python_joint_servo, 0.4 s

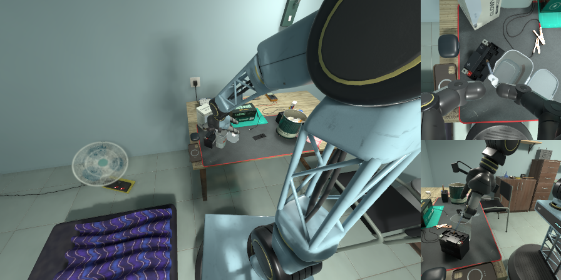R joints -18 9 3 127 -18 20 120, 618 192 923, 42 6 -90, 13 -99 -1, 14, tips 0 -20 158, 30 124 157, 0 18 160, -30 125 157. Torso joints 346. Base. Head 2 48. Camera 19 206 1496, 67 2 -74, 3 -100 0
arm.servo_j([-0.322, 0.157, 0.060, 2.211, -0.311, 0.355, 2.091])
arm.gripper.move(0.014)
arm.move_thumb(0.000, -0.020, 0.158)
arm.move_index(0.030, 0.124, 0.157)
arm.move_middle(0.000, 0.018, 0.160)
arm.move_ring(-0.030, 0.125, 0.157)
torso.move(0.346)
base.move(0.000, 0.000, 0.000)
head.move(0.034, 0.839)

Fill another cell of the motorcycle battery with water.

arm.servo_j([-0.171, 0.165, 0.170, 2.202, -0.135, 0.336, 1.725])
arm.move_thumb(0.000, -0.019, 0.158)
arm.move_index(0.030, 0.125, 0.157)
arm.move_middle(0.000, 0.018, 0.161)
head.move(0.035, 0.839)
